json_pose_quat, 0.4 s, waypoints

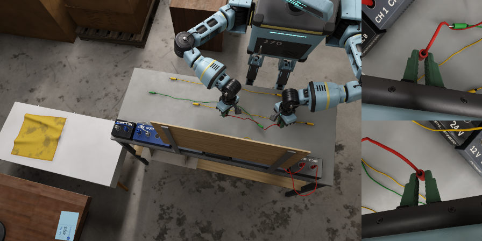R 497 -211 153, 21 -5 -98, 80 -57 20, 12. L 491 72 149, 20 6 -98, -78 -60 -20, 12. Base. Camera 1021 -156 1441, -31 -20 -93, -26 96 -11
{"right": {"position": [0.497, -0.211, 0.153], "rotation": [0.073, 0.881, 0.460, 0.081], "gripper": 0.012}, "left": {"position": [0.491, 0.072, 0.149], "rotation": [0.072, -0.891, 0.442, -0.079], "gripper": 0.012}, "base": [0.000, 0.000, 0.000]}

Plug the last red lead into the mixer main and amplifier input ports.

{"right": {"position": [0.573, -0.195, 0.162], "rotation": [-0.010, 0.907, 0.364, 0.211], "gripper": 0.000}, "left": {"position": [0.564, 0.011, 0.158], "rotation": [-0.010, -0.914, 0.345, -0.213], "gripper": 0.000}}
